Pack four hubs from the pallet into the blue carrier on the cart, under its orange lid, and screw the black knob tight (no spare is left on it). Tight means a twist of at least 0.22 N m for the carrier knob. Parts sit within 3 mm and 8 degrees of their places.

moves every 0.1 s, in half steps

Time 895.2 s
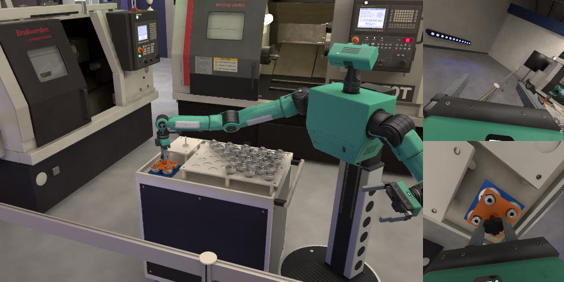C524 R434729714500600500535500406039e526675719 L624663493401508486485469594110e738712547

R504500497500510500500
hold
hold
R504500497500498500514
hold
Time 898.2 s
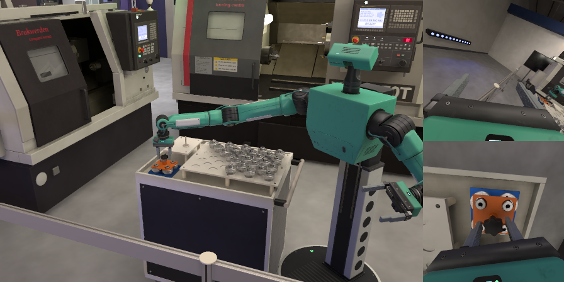C524 R434729713500600500400500500053e526669725 L624663493401508486485469594110e738712547

R504496501500394500500
R502496502500396500500
R502496502500396498500e496498487
R502498500500418500500
R504500497500460500500
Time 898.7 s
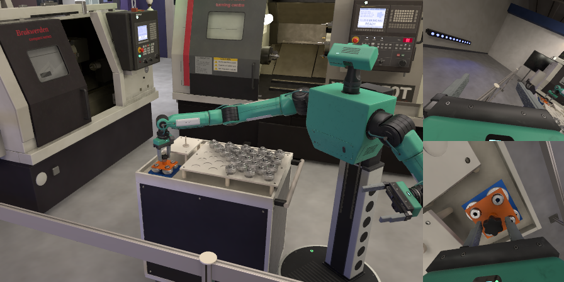C524 R434729713500600500435500424053e526668725 L624663493401508486485469594110e738712547

hold
R502496502
R502496502500502500460
R504496499500502500460
R504498499500500500460
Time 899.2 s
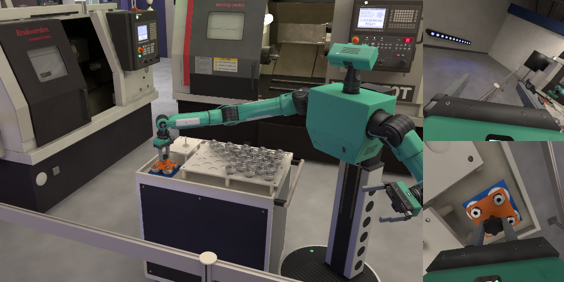C524 R434729713500600500436500424039e526668725 L624663493401508486485469594110e738712547

hold
R504498499500522500500
R504498499500564500500
R504498499500592500500
R504498499500600500500
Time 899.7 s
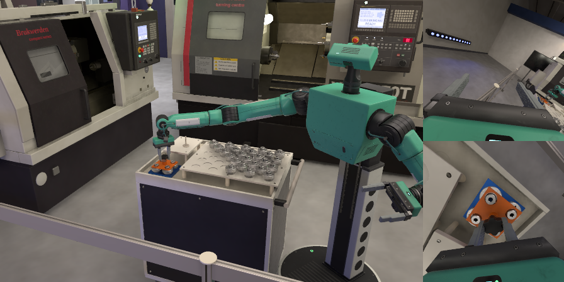C524 R434729713500600500407500464039e526669725 L624663493401508486485469594110e738712547

R504498499500600500500
R504500499500600502500
R504500499500602502500
R504500499500602502500
R502500500500600502500
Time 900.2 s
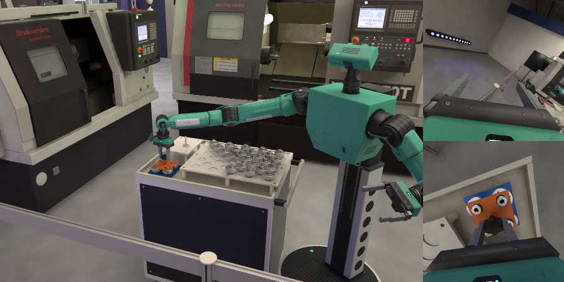C524 R434729713501600500412500548039e526669724 L624663493401508486485469594110e738712547

R502500500500600502500e500510488
R502500498500600502500
R502500500500600502500
R502502500500600502500
R502502500500600502500
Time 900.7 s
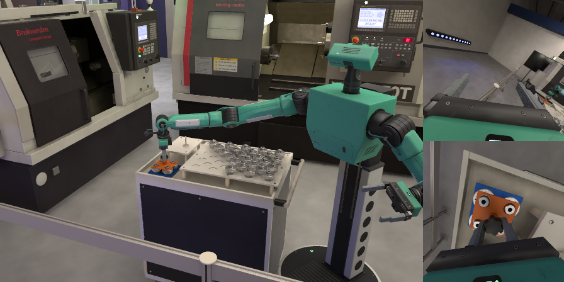C524 R434729713501600500498500600039e526670723 L624663493401508486485469594110e738712547

R502502500500602502500
R504502499500600502500
R504502499500600502500
R504502499500600502500e498512486
R504502499500600500500
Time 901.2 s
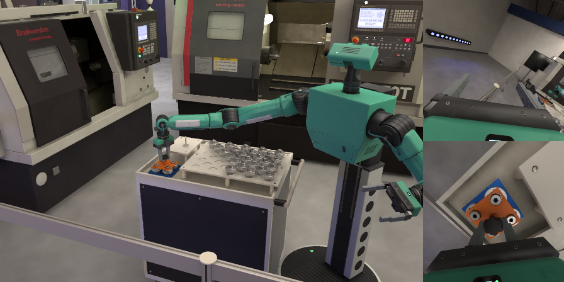C524 R434729713500600500581500559039e526672722 L624663493401508486485469594110e738712547

R504502497500602500500
R504504499500602500500
R504504499500600500500
R504504499500600500500
R504504499500600500500
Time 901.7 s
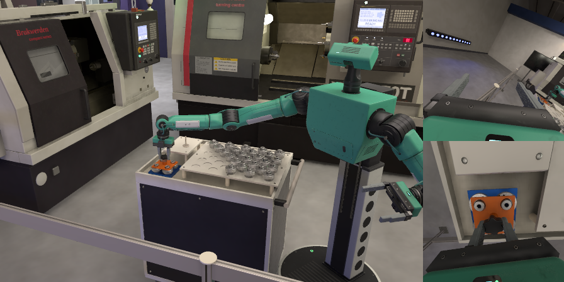C524 R434729713500600500595500468039e526673720 L624663493401508486485469594110e738712548

R504504499500578500500
R504504499500538500500
hold
R504504499500506500500
hold
hold
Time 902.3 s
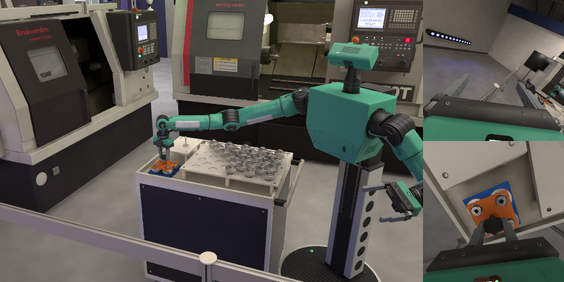C524 R433729713500600500584500446039e527673720 L624663493401508486485469594110e738712548

R506504499500504500517
hold
R504502499500504500500
hold
R502486502
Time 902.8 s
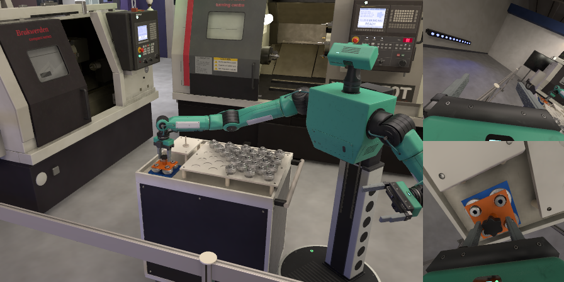C524 R434730713500600500583500444056e527674720 L624663493401508486485469594110e738712547

R502470502
R506448501
R512426500
R526418499
R544422496
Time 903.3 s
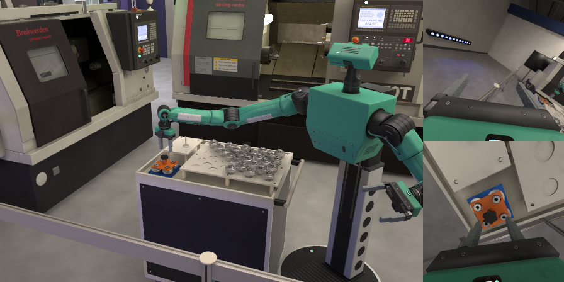C524 R438713713499600500583501444056e528673726 L624663493401508486485469594110e738712548

R556430496
R562436495
R554446496e519498547
R540462497e511486539
R524478498e506486523
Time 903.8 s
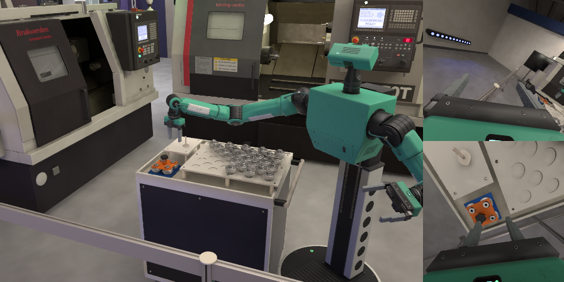C524 R450700712499600501583501445056e534674741 L624663493401508486485469594110e738712547

R510490498
hold
hold
hold
hold
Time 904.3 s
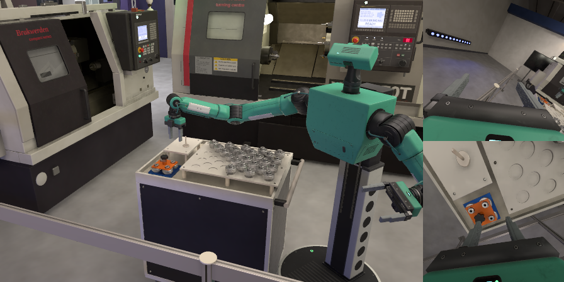C524 R451699712500600500583500445056e534673742 L624663493401508486485469594110e738712547

hold
hold
hold
hold
hold
